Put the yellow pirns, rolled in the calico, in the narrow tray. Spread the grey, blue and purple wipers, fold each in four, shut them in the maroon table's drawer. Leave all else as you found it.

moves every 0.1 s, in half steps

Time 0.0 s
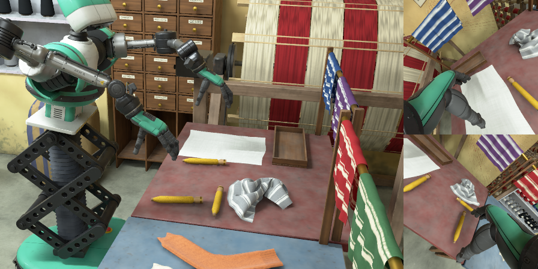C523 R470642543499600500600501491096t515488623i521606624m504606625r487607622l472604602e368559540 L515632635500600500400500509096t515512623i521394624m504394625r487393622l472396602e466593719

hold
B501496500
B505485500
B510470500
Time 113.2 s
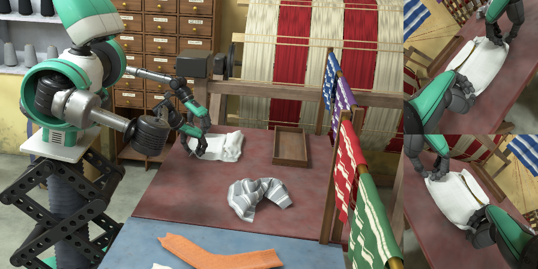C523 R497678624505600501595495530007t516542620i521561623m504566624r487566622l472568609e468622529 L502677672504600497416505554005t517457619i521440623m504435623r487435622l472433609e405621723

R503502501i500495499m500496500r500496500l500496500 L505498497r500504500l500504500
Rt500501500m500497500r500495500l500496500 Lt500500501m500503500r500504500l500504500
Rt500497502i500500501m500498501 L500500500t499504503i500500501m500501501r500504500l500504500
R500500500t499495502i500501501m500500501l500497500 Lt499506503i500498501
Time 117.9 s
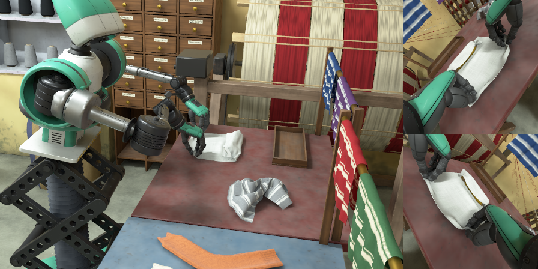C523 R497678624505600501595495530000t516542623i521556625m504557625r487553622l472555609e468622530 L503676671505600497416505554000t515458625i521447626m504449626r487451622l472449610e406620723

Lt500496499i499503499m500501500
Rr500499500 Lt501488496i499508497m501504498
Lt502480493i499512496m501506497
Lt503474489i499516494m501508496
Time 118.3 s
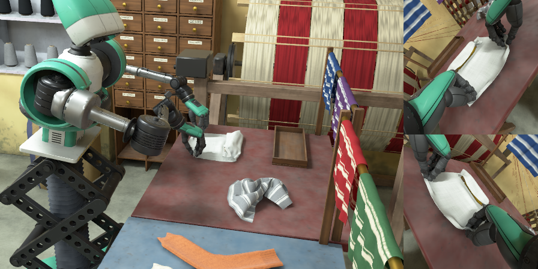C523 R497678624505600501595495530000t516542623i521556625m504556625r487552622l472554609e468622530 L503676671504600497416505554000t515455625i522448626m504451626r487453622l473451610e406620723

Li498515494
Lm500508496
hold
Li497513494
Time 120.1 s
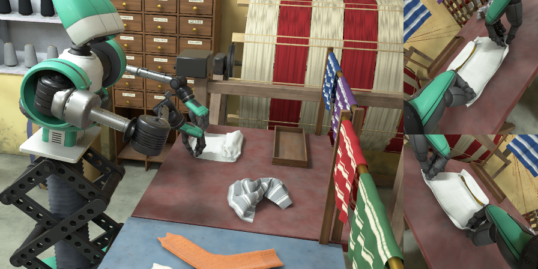C523 R497678624505600501595495530000t516542623i521556625m504556625r487552622l472554609e468622530 L503676671504600497416505554000t511451623i520451625m502451625r487449623l472448610e406621723

L500500500t503532501i501474501m500474501r498468501l499472500
Lt503530502i501470500m501472502r501479499l501478499
Lt503529500i501474498m502480499r502492497
Lt502522499i501489499m502490499r502495498l502493499
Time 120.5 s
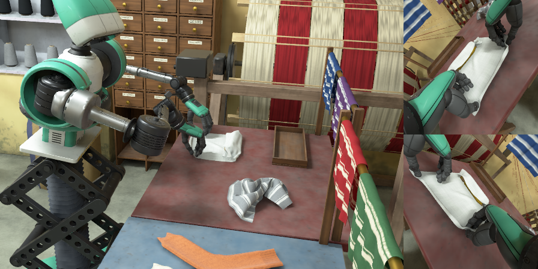C523 R497678624505600502595495530000t516542623i521556625m504556625r487552622l472554609e468622530 L503676671504600497416505554043t516479624i521420625m504422626r487424622l471422610e406620723

Lt501519499i500498500
Lt500515499i500502501m500499500
Lr500499500
Lt499506500
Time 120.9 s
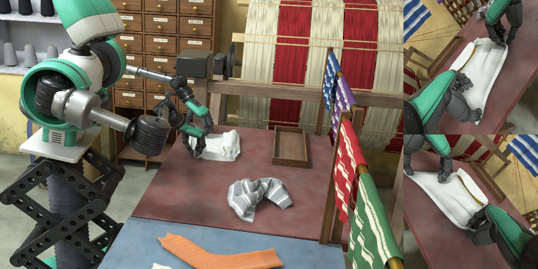C523 R497678624505600502595495530000t516542623i521556625m504556625r487552622l472554609e468622530 L503676671504600497416505554057t517492623i521421625m504420625r488420622l473418610e406620723

Lt498503501
Lt498501501
Lt498500501
Rt502516493 Lt498499500
Lt498498500
Lt497498500
Lt497497501
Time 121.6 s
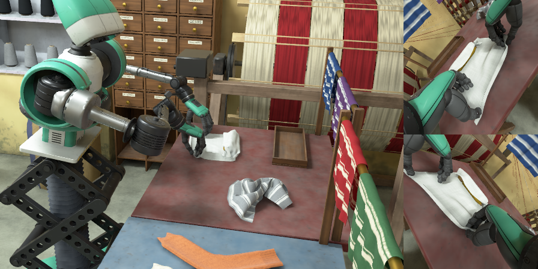C523 R497678624505600501595495530000t516542623i521556625m504556625r487552622l472554609e468622530 L503676671504600497416505554054t516489624i521421626m504420625r488420622l473418610e406620723

hold
L501502502t498497500
L499500503t498497500
L499498503t498497500
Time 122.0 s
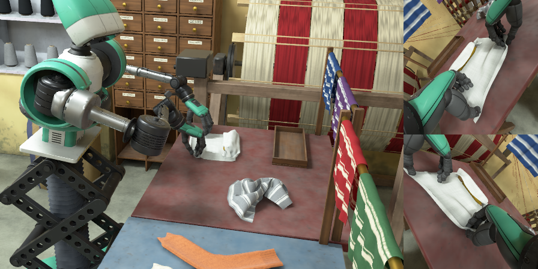C523 R497678624505600501595495530000t516542623i521556625m504556625r487552622l472554609e468622530 L503676672504600497416505554051t514486625i521421626m504420625r488420622l473418610e406620723

L498494501
L497492499t499499500
L497490499t501500500
L497490499
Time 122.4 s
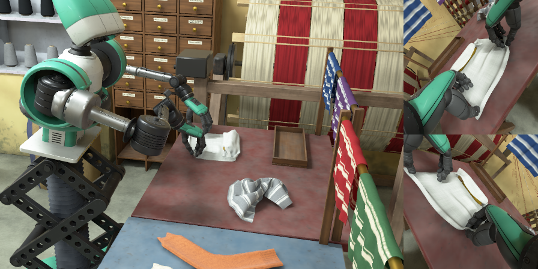C523 R497678624505600501595495530000t516542623i521556625m504556625r487552622l472554609e468622530 L502674672504600497416505554050t514485625i521421626m504420625r488420622l473418610e405621723

L498490501t502501500
L496492502
L496492500
L497492499
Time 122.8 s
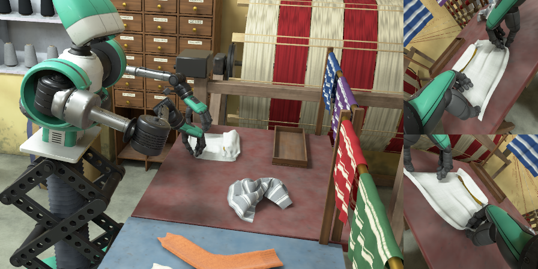C523 R497678624505600501595495530000t516542623i521556625m504556625r487552622l472554609e468622530 L501672672504600497416505554050t515486625i521421626m504420625r488420622l473418610e404622722

L498492501
L498492501
L497494499
hold
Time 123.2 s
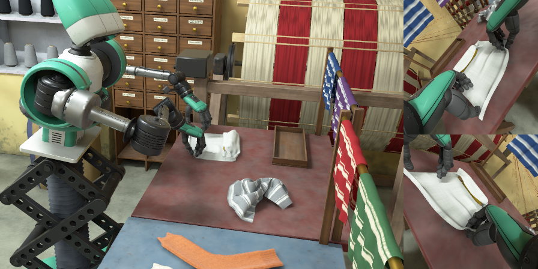C523 R497678624505600501595495530000t516542623i521556625m504556625r487552622l472554609e468622530 L501671672505600497416505554050t515486625i521421626m504420625r488420622l473418610e403622722

L500498500
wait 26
L498500501500498500500t500503500i500497500m500497500r500497500l500497500
L496500502
L493502504500496500500
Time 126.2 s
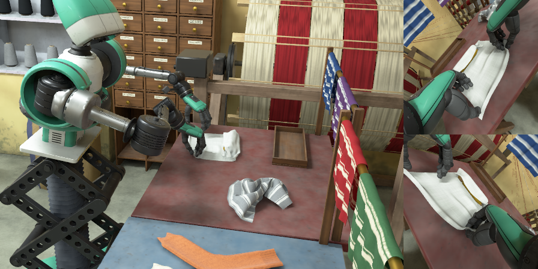C523 R497678624505600501595495530000t516542623i521556625m504556625r487552622l472554609e468622530 L501671672504600497416505554055t515488625i521418626m504418625r488418622l473416610e403623722

L489502506499496498500
L485504506499494498500
L483504507499494498500
L485508506499494498500
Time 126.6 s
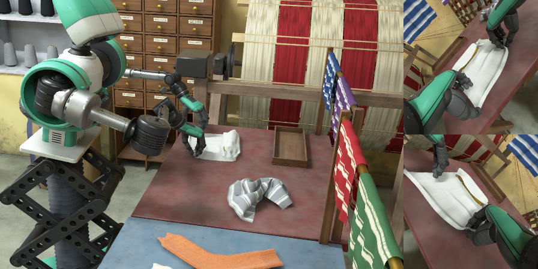C523 R497678624505600501595495530000t516542623i521556625m504556625r487552622l472554609e468622530 L498672674506600497414507550056t515488625i521418626m504418625r488417622l473415610e398626720

L488510507499494498500
L493512504
L496512502
L497514499
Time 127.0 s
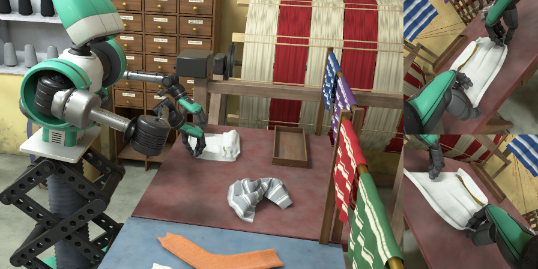C523 R497678624505600501595495530000t516542623i521556625m504556625r487552622l472554609e468622530 L496674674507600496413507548056t515488625i521418626m504418625r488417622l473415610e395627719

L500512500
L500510500
L500508500
hold
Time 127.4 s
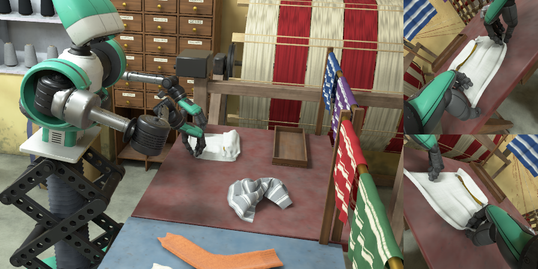C523 R497678624505600501595495530000t516542623i521556625m504556625r487552622l472554609e468622530 L496676674507600497413507548056t515489625i521418626m504418625r488417622l473415610e395627719

L500508500
hold
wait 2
L500508500t500498500i500501500r500502500l500502500
L502508499t500492500i500503500m500502500r500505500l500504500
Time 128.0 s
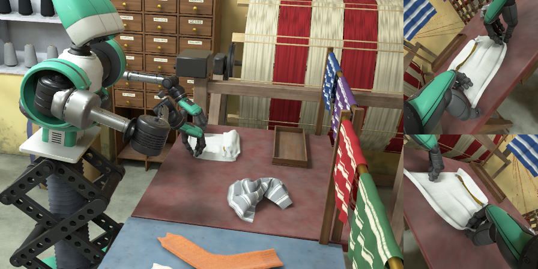C523 R497678624505600502595495530000t516542623i521556625m504556625r487552622l472554609e468622530 L496676674506600497413507548056t515489625i521418626m504418625r488417622l473416610e395627719

L504508498t501485498i500507499m500504499
L505508497t501484498r500504500l500504500
Lt502478497i500509499m500505499r500503500
L505506497t501485498i500507500m500505500r500505500l500505500
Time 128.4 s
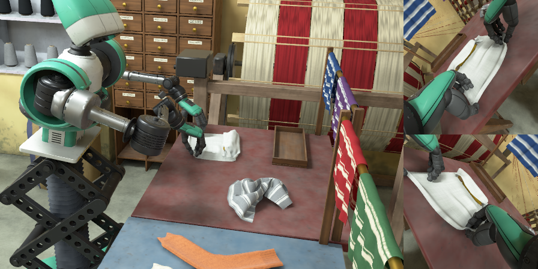C523 R497678624505600501595495530000t516542623i521556625m504556625r487552622l472554609e468622530 L497676674506600497413506548038t516476623i521425625m504422624r488423622l473421610e396627720

L505504497t501486498i500508499m500507500r500506500l500506500
Lt500492499i500506499m500506500r500507500l500507500
L504502498t500493499i500506499m500506500r500507500l500506500
L505500497500500500500t500497500i500505500m500505500r500506500l500506500
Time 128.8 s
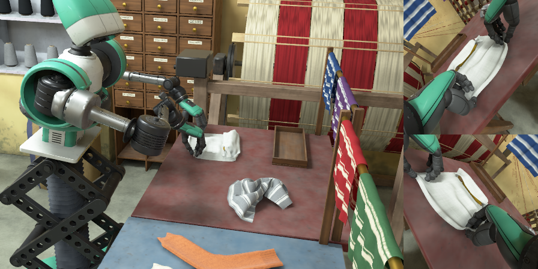C523 R497678624505600501595495530000t516542623i521556625m504556625r487552622l472554609e468622530 L498677673506600497413507548016t516463621i521434624m504429624r488431622l473428610e397627720

Lt500496499i500505500m500505500r500505500l500505500
L504500500t500499500m500504500r500504500l500505500
Lt499502501i500501500r500504500l500504500
L502500499t499505502i500499501r500503500l500503500
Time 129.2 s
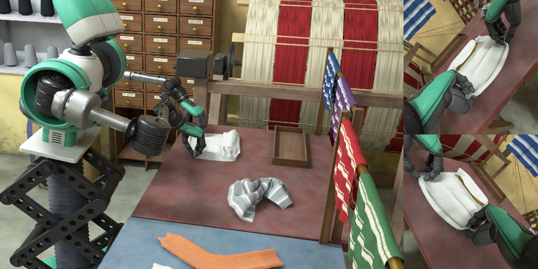C523 R497678624505600501595495530000t516542623i521556625m504556625r487552622l472554609e468622530 L499677673506600497413507548010t516461621i521439624m504435624r488437622l472435610e398626720

Lt499505502i500498501r500503500l500503500
Lt499506502m500500501
Lr500502500
Lt499506502i500499501
Ll500501500
Lm500501500r500501500
Ll500502500
Lr500501500
hold
Lr500501500
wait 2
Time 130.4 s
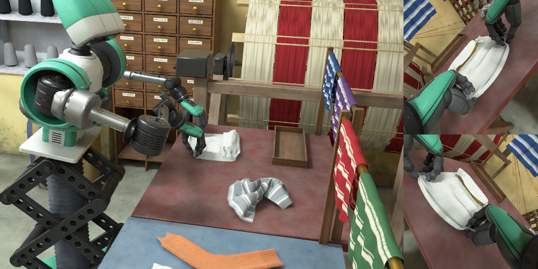C523 R497678624505600501595495530000t516542623i521556625m504556625r487552622l472554609e468622530 L499676673506600497413507548014t515465623i521436626m504436625r488442622l472440610e398626720

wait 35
L500504500t500503501i500502500m500502500r500496500l500496500
Lt500502501m500501500r499500500l500500499
L502504499t500497500i500504499m500501500r500501500
Li500504499m500501500l500503500
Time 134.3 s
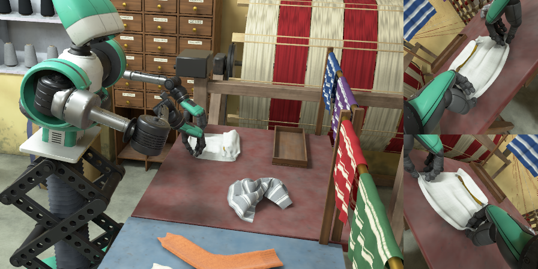C523 R497678624505600501595495530000t516542623i521556625m504556625r487552622l472554609e468622530 L499676673506600497413507548012t515465623i521439625m504437625r487441622l472439609e398626720

Lt500496499r500502500
Lm500502499
Lt500498500r500501500l500501500
Lt500500501m500501500r500501500
Lt500506502i500497501r500495500l500495500
Lt500500501i500502501m500503501r500505500l501506500
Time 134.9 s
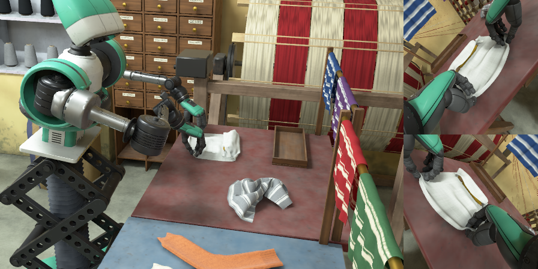C523 R497678624505600501595495530000t516542623i521556625m504556625r487552622l472554609e468622530 L499676673506600497413507548007t515462623i521441625m504439625r487442622l472440609e399626720

Lt500499501m500504500r500505500l501506500
Li500505500m500504500r500506500l501506500
Lt500497501i500506500m500505500r500506500l500506500
Lt500496500i500506500m500504500r500506500l500505500
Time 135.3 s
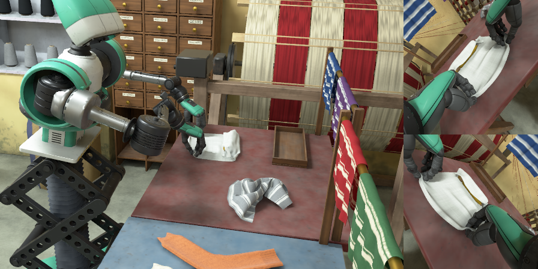C523 R497678624505600501595495530000t516542623i521556625m504556625r487552622l472554609e468622530 L499676673506600497413507548003t515461624i521445626m504443625r487448622l473446610e399626720

Lt500495500i500506499m500505500l500505500
Lt500493499i500507498m500505500
Lm500505500
Lt500497499i500503499m500506500
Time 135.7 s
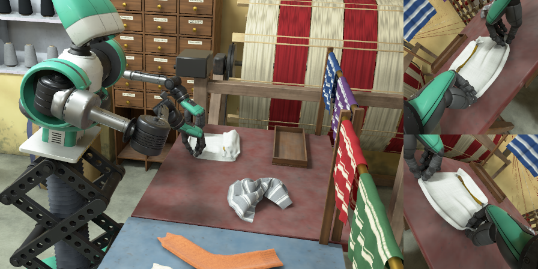C523 R497678624505600501595495530000t516542623i521556625m504556625r487552622l472554609e468622530 L499676673506600497413507548000t515461626i521447626m504448626r487453622l472451610e399626720

Lt500495498i499504499m500501499
Lt500490497i499507498m500502498
Lt500488496i499508497
hold
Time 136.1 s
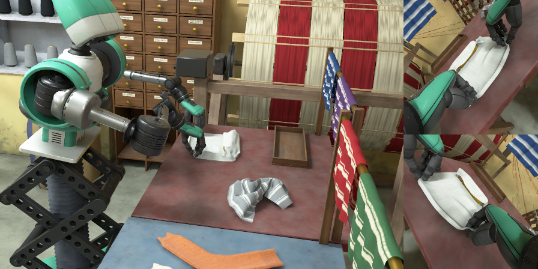C523 R497678624505600502595495530000t516542623i521556625m504556625r487552622l472554609e468622530 L499676672506600497413507548000t515461625i521447626m504449625r487453622l472451610e399626720

hold
hold
R502500499
R502498499 L500504500
R502496499 L501502502
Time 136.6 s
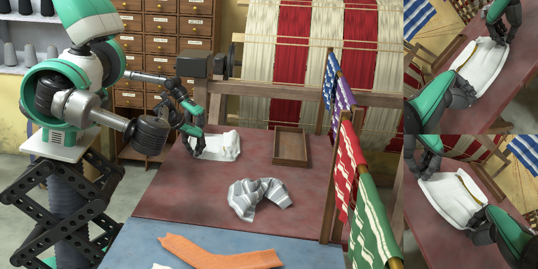C523 R497678623505600501595495530000t516542623i521556625m504556625r487552622l472554609e468622530 L499676673506600497413507548000t515461625i521446626m504448625r487453622l472451610e399626720

R503494501l500499500 L503498501
R503490501 L503494501
R503488501 L502490499
R500486500 L502488499
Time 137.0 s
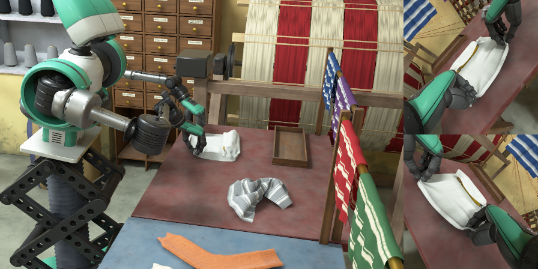C523 R498676624505600501595495530000t516542622i521556625m504556624r487552622l472553609e468621529 L500675673506600497413507548000t515460625i521446626m504449625r487453622l472451610e399626720

R500488500 L502486499
R502488499 L504486498
R502488499 L504488498
R502486499 L503488501
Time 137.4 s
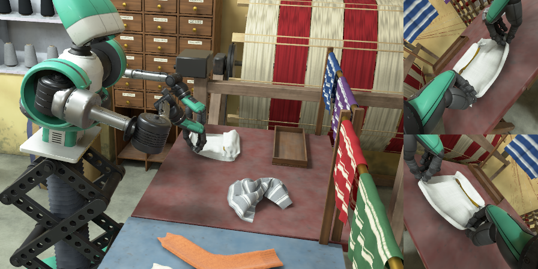C523 R498673624505600501595495530000t516543622i521556625m504554624r487552622l472553609e469620529 L500672672506600497413507548000t515460625i521446626m504449625r487453622l472451610e400626721

R500488500 L503488501e505492504
R500490500e502488499 L502488499e505490504
R500492500 L502492499
R502492499 L500494500
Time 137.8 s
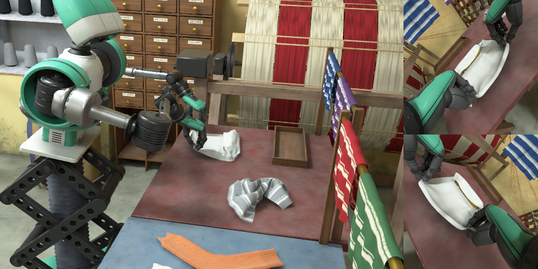C523 R498671624505600501595495530000t516543622i521556625m504554624r487552622l472553609e469618529 L501670672506600497413507548000t515460625i521446626m504449625r487453622l472451610e400624721

L500498500
R500498500
hold
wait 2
R502496499 L502496499
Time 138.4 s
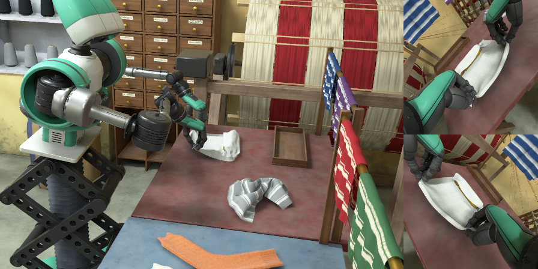C523 R498671624505600501595495530000t516543622i521556625m504554624r487552622l472553609e469618529 L501670672506600497413507548000t515460625i521446626m504449625r487453622l472451610e401624721

R506494499 L504492500
R511486499501502502500 L511484499501498502500
R515480499499504503500 L518476500
R521472498499504503500 L524468498502498504500
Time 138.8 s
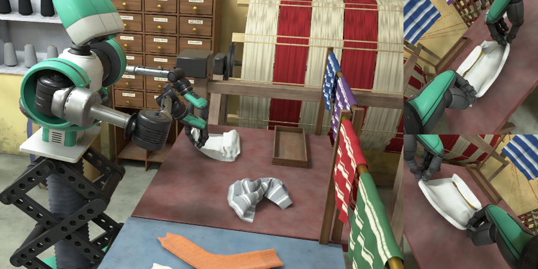C523 R500668623504600501596496529000t516543622i521556625m504554624r487552622l472553609e469617529 L503667672505600497412506547000t515460625i521446626m504449625r487453622l472451610e403623722

R528468497499504503500 L529462498502496504500
R529466496499506503500 L532458496504496503500
R531466495 L534458496504496503500
R531468495499506503500 L537460496502496504500
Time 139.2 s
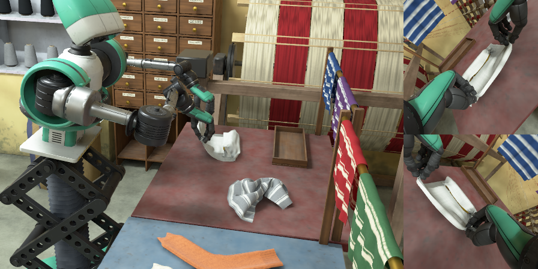C523 R506662623502600501597498525000t516543622i521556625m504554624r487552622l472553609e470614530 L509659672503600499411503545000t515460625i521446626m504449625r487453622l472451610e412615724

R536468495499506503500 L539462497
R538472495499506503500 L541466496501496502500
R540476494501506502500e506480506 L545470494501496502500
R540480494501506502500 L547476495501496502500
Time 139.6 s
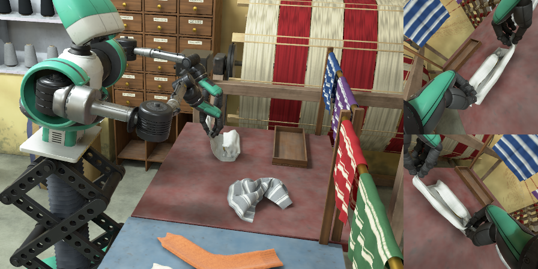C523 R514657621500600500598500521000t516543622i521556625m504554624r487552622l472553609e471611532 L517652671501600500410501543000t515460625i521446626m504449625r487453622l472451610e423601725

R542480494499506503500 L549478494501496502500
R544484493 L551482493501496502500
R545488492498506501500 L551486493501496502500
R545496492501506502500 L551492493501496502500
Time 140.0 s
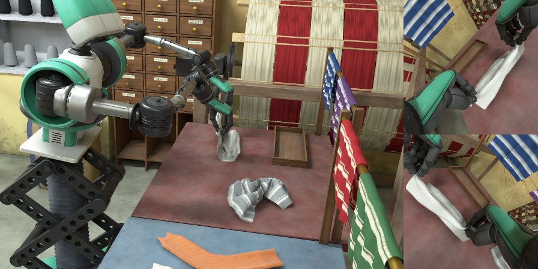C523 R523654620499600499598502518000t516543622i521556625m504554624r487552622l472553609e472609534 L527649669499600500409499541000t515460625i521446626m504449625r487453622l472451610e434586721

R544500493501506502500 L553498492501496502500
R544506493499506503500 L554504494501496502500
R544508493499506503500 L551510493503496501500
R542512494499506503500 L549514494503496501500
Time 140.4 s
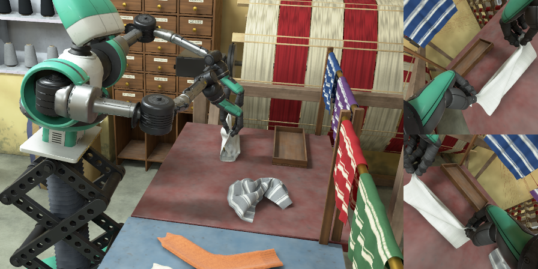C523 R532654619496600499599504513000t516543622i521556625m504554624r487552622l472553609e472609538 L538649668497600501408497538000t515460625i521446626m504449625r487453622l472451610e445578714

R540516494500506500500 L546518493501496502500
R536518495500506500500 L544520493501496502500
R531520495501506502500 L537524494
R527520495501504502500 L531524495501498502500
